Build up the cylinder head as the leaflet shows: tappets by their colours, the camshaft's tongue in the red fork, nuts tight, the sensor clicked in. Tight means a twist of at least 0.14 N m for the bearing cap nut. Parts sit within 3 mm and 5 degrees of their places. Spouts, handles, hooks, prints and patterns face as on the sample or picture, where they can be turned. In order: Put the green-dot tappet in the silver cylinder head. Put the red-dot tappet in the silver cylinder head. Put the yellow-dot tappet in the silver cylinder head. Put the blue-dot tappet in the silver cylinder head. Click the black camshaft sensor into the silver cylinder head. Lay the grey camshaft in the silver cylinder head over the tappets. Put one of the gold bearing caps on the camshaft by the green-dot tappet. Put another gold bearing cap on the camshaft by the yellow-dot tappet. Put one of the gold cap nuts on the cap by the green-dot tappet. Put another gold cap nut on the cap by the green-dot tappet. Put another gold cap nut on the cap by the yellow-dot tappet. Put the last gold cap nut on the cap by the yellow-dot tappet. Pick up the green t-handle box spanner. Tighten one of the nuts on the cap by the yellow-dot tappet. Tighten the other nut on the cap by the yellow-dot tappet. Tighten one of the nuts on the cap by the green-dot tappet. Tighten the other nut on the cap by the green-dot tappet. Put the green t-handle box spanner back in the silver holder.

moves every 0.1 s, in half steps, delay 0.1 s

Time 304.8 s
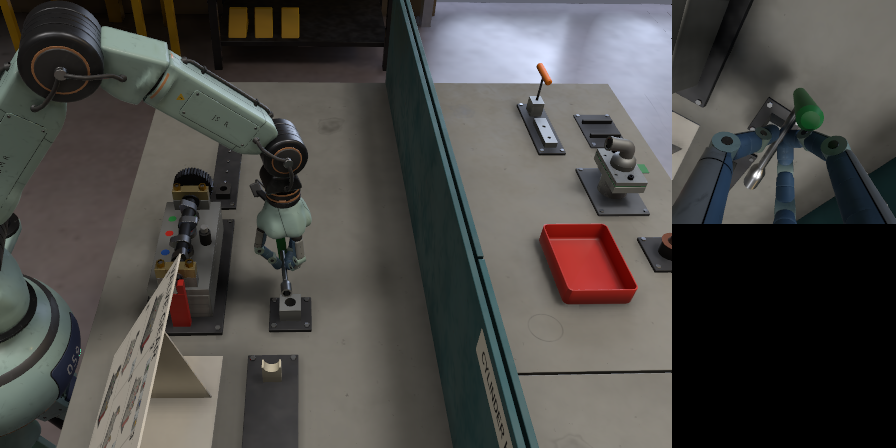C542 R484713461501600495599500514003t500486646i505505644m494505643e415600446

R504484501514500501500
R509478502520502500500
R509476504524502501500
R511476506527502500500
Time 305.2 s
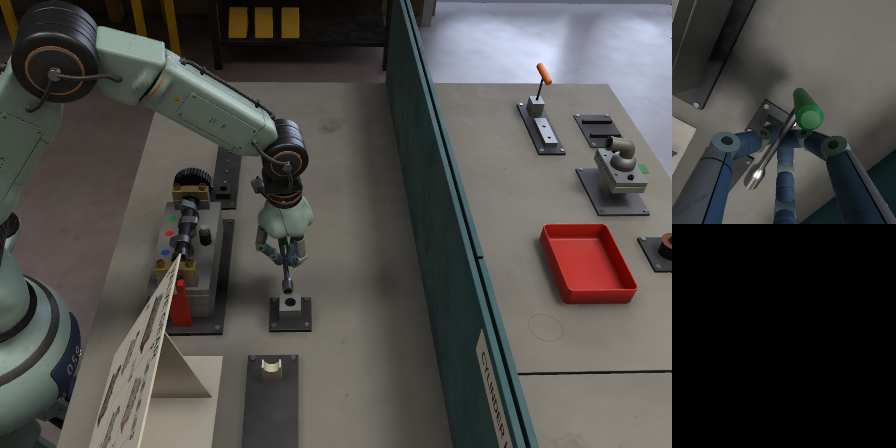C542 R485710462501600505599499513003t500486646i505505644m494505643e414599444

R512480504530502500500
R512486504532502501500
R511492506532502501500
R511498506532502501500
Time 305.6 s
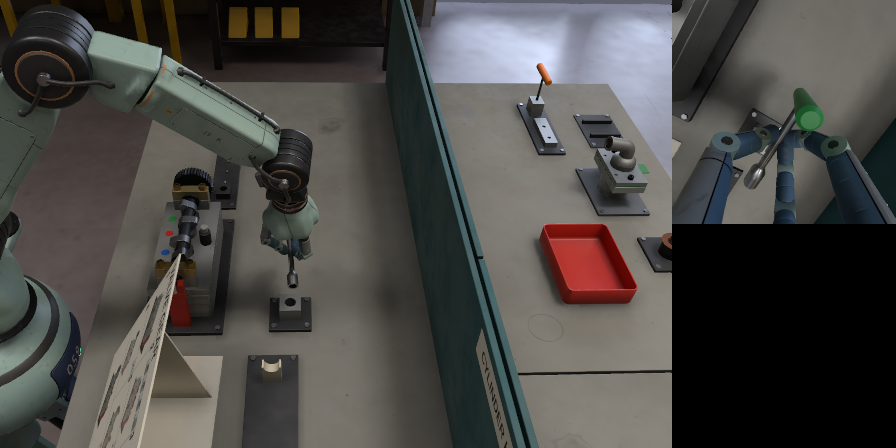C542 R488705464500596526599497511003t500486646i505505644m494505643e415599439

R511500506532502501500
R511502506532504501500
R511502506532502501500
R512502507532502501500
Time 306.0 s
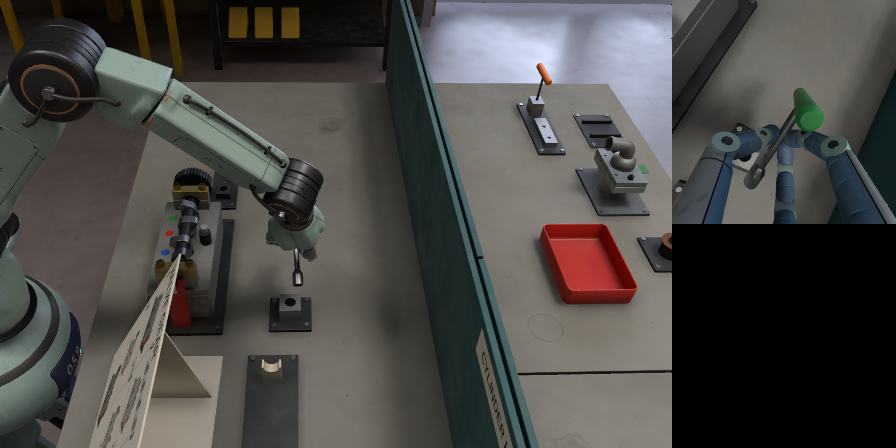C542 R490705466500588548600495508003t500486646i504505644m494505643e418602435

R514500505533502502500
R511502506533502502500
R511504506532502501500
R512502507532502501500
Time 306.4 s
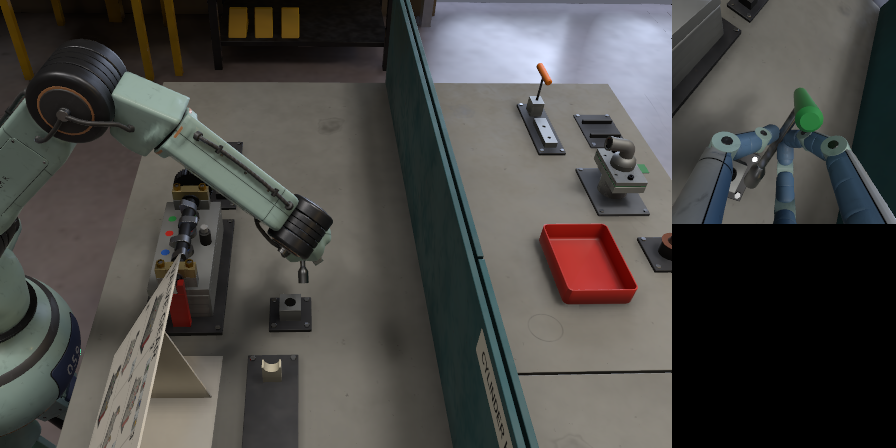C542 R493705468500573568600495506003t500486646i504505644m494505643e424607431

R512502507533502502500
R511502506533502502500
R511504508532502501500
R511504508532502501500
